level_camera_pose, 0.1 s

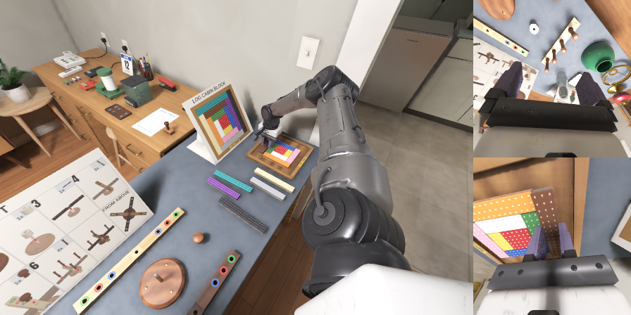R 148 668 717, 0 100 0, -80 0 60, 24. L -322 376 -59, 0 100 0, -19 0 -98, 94. Base. Head -79 47. Camera 711, 0 73 68, 100 0 0
R537667429500600500420500560024 L420594235500600500481500402094 B500500500 E500500

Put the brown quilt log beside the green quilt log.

R537668429500600500420500560000
